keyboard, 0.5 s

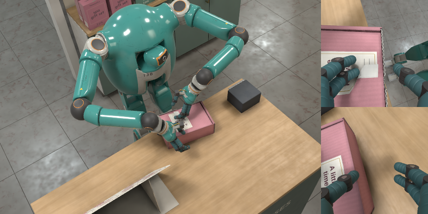R -2 1365 925, 56 82 15, 9 12 -99, 58, tips 0 -35 145, 12 40 147, -12 41 147. L -32 1361 1088, -56 83 -9, -27 -8 96, 58, tips 0 40 145, 12 -38 147, -12 -33 146. Base. Camera 1459, -6 77 63, 100 8 0

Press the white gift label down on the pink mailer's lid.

R> a23 f4 w26 e4 z7 thumb 0 -8 0 L> z3 middle 0 -5 1
